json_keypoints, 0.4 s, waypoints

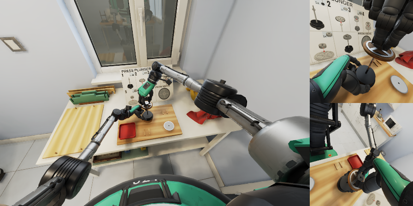R 527 -30 958, 1 0 -100, -51 86 0, 17, tips 15 31 124, 24 62 125, 6 63 125, -10 42 56, -22 42 51. L 531 -17 825, -19 -74 -65, -97 25 0, 40, tips 16 -9 124, 16 -84 125, 6 -45 63, -10 -43 56, -22 -42 51. Base. Head -9 47. Camera 86 -12 1437, 67 -10 -74, -15 -99 0
{"right": {"points": [526.7, -30.1, 1077.9, 536.8, -45.3, 957.9, 518.0, -13.8, 957.9], "thumb": [15.0, 30.8, 124.1], "index": [24.1, 62.1, 125.4], "middle": [5.8, 62.8, 125.0], "ring": [-10.1, 42.3, 56.0], "little": [-21.8, 41.7, 51.0]}, "left": {"points": [554.2, 71.4, 902.8, 501.9, -9.4, 825.1, 560.4, -24.6, 825.1], "thumb": [16.4, -8.8, 124.3], "index": [16.4, -83.6, 125.4], "middle": [6.1, -44.8, 63.1], "ring": [-10.0, -42.9, 56.2], "little": [-22.0, -41.9, 50.7]}, "base": [0.0, 0.0, 0.000], "head": [-0.151, 0.815]}

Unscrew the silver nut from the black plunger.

{"right": {"points": [527.7, -30.6, 1076.6, 537.1, -45.7, 956.6, 519.7, -15.5, 956.5], "thumb": [14.6, 30.6, 123.9], "index": [23.9, 62.3, 125.5], "middle": [5.9, 63.1, 125.2], "ring": [-10.3, 42.8, 55.4], "little": [-21.2, 40.8, 51.6]}, "left": {"points": [552.8, 70.5, 897.6, 507.5, -11.7, 819.5, 551.2, -23.2, 819.3], "thumb": [13.8, -41.9, 118.3], "index": [18.1, -51.8, 119.1], "middle": [6.1, -44.4, 63.2], "ring": [-10.2, -42.7, 56.1], "little": [-21.6, -41.9, 50.5]}, "base": [0.1, 0.1, 0.000]}
